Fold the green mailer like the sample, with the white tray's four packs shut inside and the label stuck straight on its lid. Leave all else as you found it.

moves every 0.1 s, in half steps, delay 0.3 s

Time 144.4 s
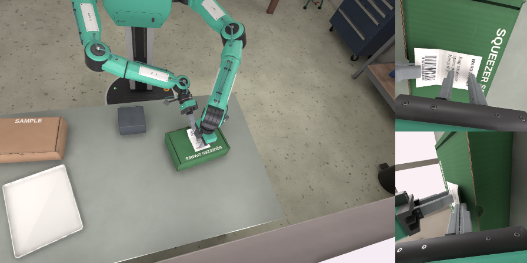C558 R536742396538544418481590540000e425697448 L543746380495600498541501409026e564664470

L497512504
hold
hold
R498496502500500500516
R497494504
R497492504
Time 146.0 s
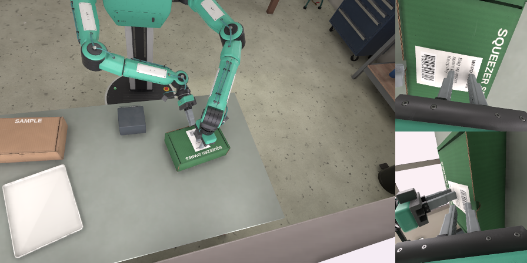C558 R530737402537548420480588543016e417693445 L543746380495600498541500409026e563665469

R410464462519500509500e425462486 L474478557
R442478478 L474504557
L480520546
R498500500502500500500 L488526527500500500500
L497520510
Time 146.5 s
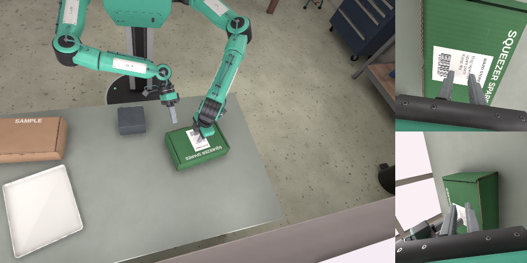C558 R507728394532563430473577557016e397683440 L538742389495600498541500409026e571657475

L498516502
L498512502
hold
L496510501
hold
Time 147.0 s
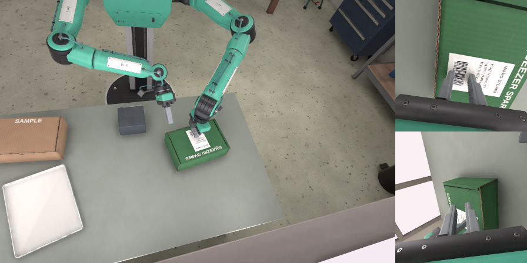C558 R507728394532564431473576558016e397683440 L537747393495600498541500409026e573659476

hold
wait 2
R496498497
R494498497
hold
hold
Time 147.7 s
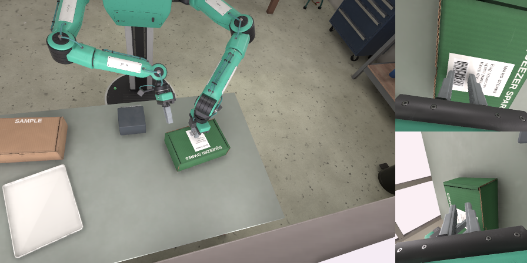C558 R507728394532564431473576558016e397684440 L537747393496600497542499409026e573659476

hold
R485488494500500500540 L497466504500500502540e500484502
R471476488500500500540 L503422505499500504540e508462513
R463466487500500500540 L523396509499500504540e523456527
R465464491500500500540 L545404522499500504540e534464535
R467468489500500500540 L567418527499500504540e541474542
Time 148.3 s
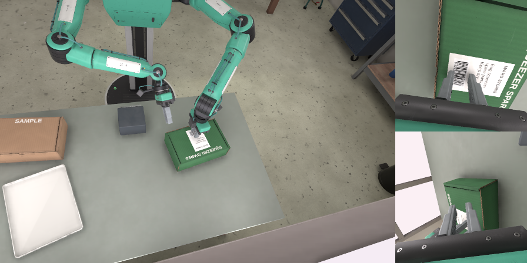C558 R504727392532565431472576558039e394682439 L537743393495600497542499409036e574655478

R469470488500500500520 L577430529499500504523e542480544
R466470485 L579434527499500504500e540484546
R467470487 L573438526e534486543
R477482493 L544460518500500502500
L513482508
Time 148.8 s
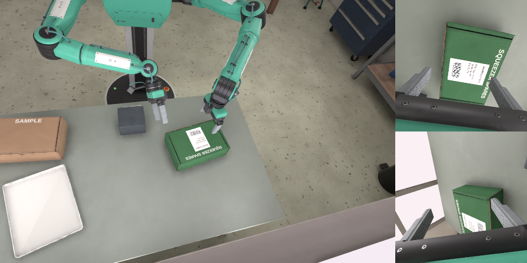C558 R496719389532564431472576558110e386677439 L552721399492600496542500409110e585646490

hold
hold
hold
hold
R499496506
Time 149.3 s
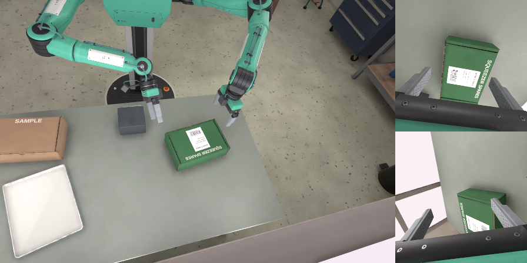C558 R493716387532565431472576558110e383676439 L560714401490599496542501409110e588645494

R499496506 L495498503
R497496504
hold
hold
hold
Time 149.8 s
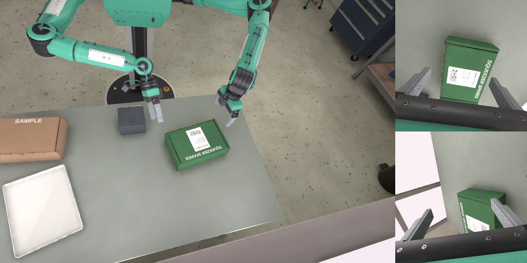C558 R493716388532565431472576558110e384676439 L560714401490599496542500409110e588645494

hold
hold
hold
hold
hold
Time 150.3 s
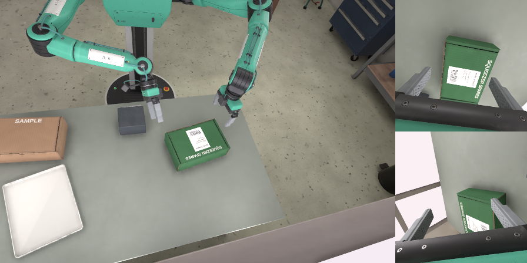C558 R493716388532565431472576558110e384676439 L560714401490599496542500409110e588645494

hold
hold
hold
hold
hold
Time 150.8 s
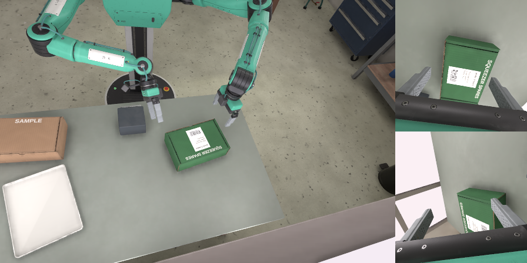C558 R493716388532565431472576558110e384676439 L560714401490599496542500409110e588645494

done
